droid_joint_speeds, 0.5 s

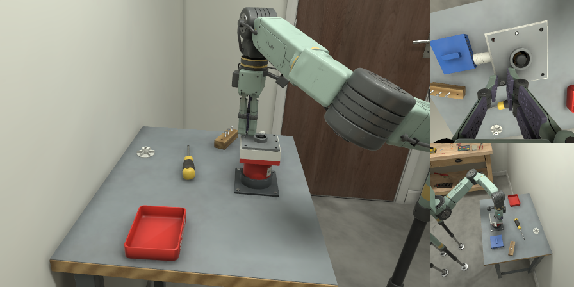R joints -33 106 73 108 70 100 122, 634 -177 142, 1 0 -100, 36 93 1, 15. Torso joints 584. Base. Camera 804 616 473, -10 -90 -43, -99 9 4

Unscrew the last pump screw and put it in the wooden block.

[0.00, -0.03, -0.01, 0.00, 0.01, 0.02, 0.29, 0.93, 0.000, 0.000, 0.000, 0.000]
